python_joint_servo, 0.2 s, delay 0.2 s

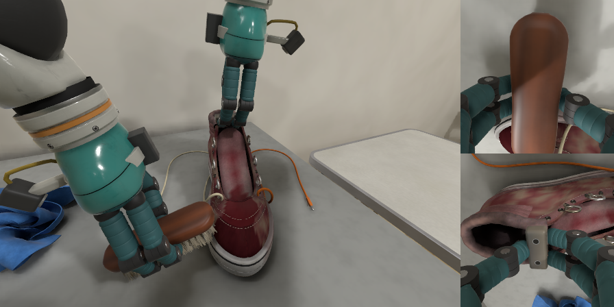R joints 82 46 -64 95 80 -84 -112, 508 -82 949, 15 12 -98, -99 5 -15, 12, tips 0 -14 145, 12 15 146, -12 15 146. L joints 121 34 -131 113 101 -18 -88, 372 26 851, 2 -26 -96, 100 9 -1, 27, tips 0 22 144, 12 -22 146, -12 -22 145. Torso joints 481. Base. Head -12 30. Camera 197 -19 1061, 85 -18 -50, -21 -98 0
right.servo_j([1.439, 0.796, -1.109, 1.665, 1.390, -1.466, -1.951])
right.gripper.move(0.012)
right.move_thumb(0.000, -0.014, 0.145)
right.move_index(0.012, 0.015, 0.146)
right.move_middle(-0.012, 0.015, 0.146)
left.servo_j([2.117, 0.586, -2.294, 1.979, 1.763, -0.322, -1.528])
left.gripper.move(0.027)
left.move_thumb(0.000, 0.022, 0.144)
left.move_index(0.012, -0.022, 0.146)
left.move_middle(-0.012, -0.022, 0.145)
torso.move(0.481)
base.move(0.000, 0.000, 0.000)
head.move(-0.209, 0.526)

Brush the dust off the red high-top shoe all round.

right.servo_j([1.437, 0.796, -1.110, 1.667, 1.387, -1.464, -1.946])
right.gripper.move(0.000)
right.move_thumb(0.000, 0.017, 0.127)
right.move_index(0.012, -0.010, 0.134)
right.move_middle(-0.012, -0.012, 0.133)
left.servo_j([1.981, 0.666, -2.136, 1.835, 1.914, -0.507, -1.881])
left.gripper.move(0.012)
left.move_thumb(0.000, -0.008, 0.130)
left.move_index(0.012, 0.004, 0.135)
left.move_middle(-0.012, 0.003, 0.135)
